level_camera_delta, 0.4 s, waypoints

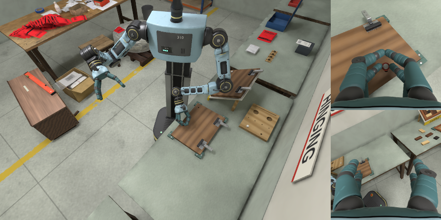R -293 653 592, 49 51 -70, -87 22 -45, 112, tips 19 -66 131, 19 66 131, -19 66 131, -19 -66 131. L 103 1005 604, 25 64 -72, -94 0 -33, 0, tips 19 4 130, 19 -9 130, -19 -16 131, -19 16 131. Base. Camera 1067, -2 81 58, 100 3 0

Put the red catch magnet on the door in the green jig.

R500500500 L498505506500500500500t500499499i500503498m500505498r500494498 B500500500
